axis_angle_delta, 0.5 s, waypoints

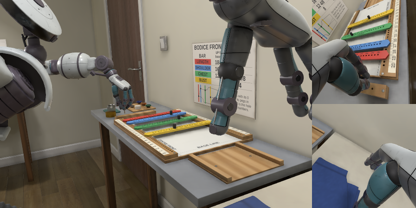R 478 -709 269, 0 0 -100, 100 0 0, 119, tips 21 -14 152, 30 130 154, 6 130 155. L 545 388 70, 1 0 -100, -63 77 -1, 1, tips 22 -46 153, 30 -66 155, 5 -70 155. Camera 224 -984 363, 34 92 -20, 93 -36 -6

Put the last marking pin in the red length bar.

right position: 0.1 0.0 -0.1; rotation: 0.43 0.30 -0.85 0.1; thumb: 0.0 0.0 0.0; index: 0.0 0.0 0.0
left position: 6.8 -8.7 0.4; rotation: 0.30 0.73 -0.61 0.1; gripper: 0.0; thumb: 0.1 -0.9 -0.3; index: -0.1 0.7 -0.3; middle: 0.1 0.5 -0.2
